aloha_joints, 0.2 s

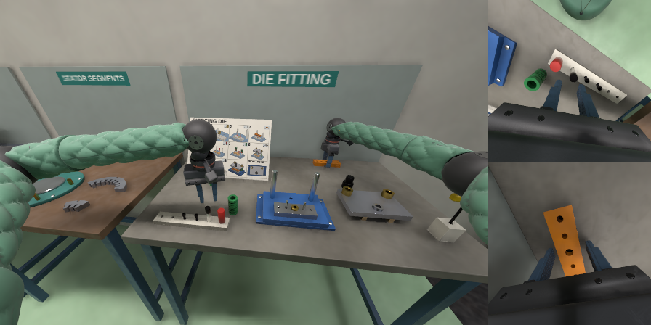R joints 93 31 -97 55 -85 86 -68, 1034 -319 19, 0 0 -100, -100 -3 0, 60. L joints 93 57 -80 136 99 -97 101, 535 195 117, 1 0 -100, -37 93 0, 30. Torso joints 538. Base. Camera 153 16 474, 86 14 -49, 16 -99 0
[1.622, 0.988, -1.402, 2.366, 1.727, -1.696, 1.765, 0.28, 1.627, 0.542, -1.695, 0.968, -1.483, 1.509, -1.182, 0.54, 0.538, 0.000, 0.000, 0.000]

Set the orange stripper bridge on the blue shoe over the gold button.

[1.622, 1.078, -1.398, 2.390, 1.733, -1.699, 1.978, 0.28, 1.626, 0.540, -1.695, 0.964, -1.483, 1.509, -1.184, 0.54, 0.538, 0.000, 0.000, 0.000]
